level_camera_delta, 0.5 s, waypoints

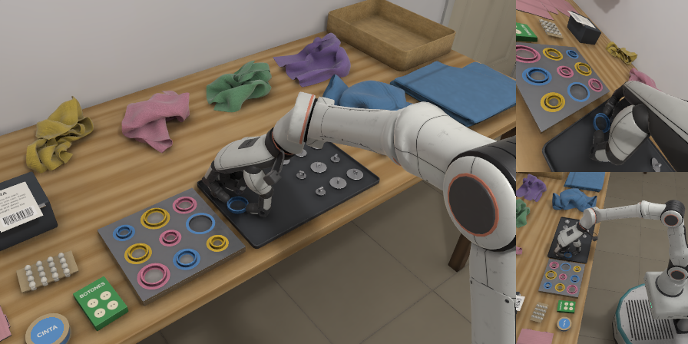R -30 746 753, -1 100 0, -88 0 48, 23, tips 24 35 155, 24 97 157, 9 62 105, -14 57 94, -30 55 84. Camera 1529, 1 65 76, 100 -2 0

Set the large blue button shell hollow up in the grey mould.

R501483500500500500484t500505498i501496498m500500491r500500492l501502493
